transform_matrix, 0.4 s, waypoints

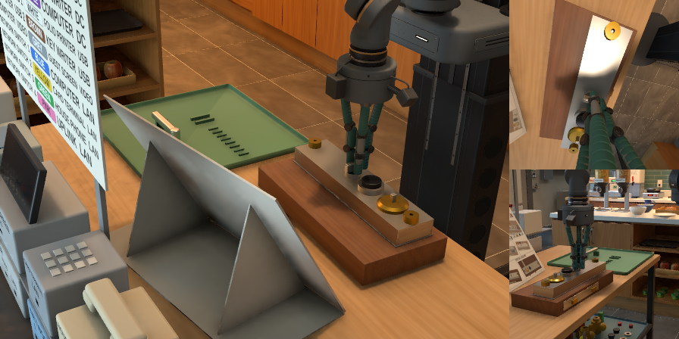R 468 306 920, 1 0 -100, -55 -84 -1, 12. Camera 1228 1229 1567, -44 -75 -49, -86 50 1
matrix: 0.837 -0.547 0.010 0.468 -0.547 -0.837 0.003 0.306 0.007 -0.008 -1.000 0.920; gripper: 0.012

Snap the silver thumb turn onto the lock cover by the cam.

matrix: 0.842 -0.540 0.010 0.468 -0.540 -0.842 0.004 0.305 0.006 -0.008 -1.000 0.924; gripper: 0.035
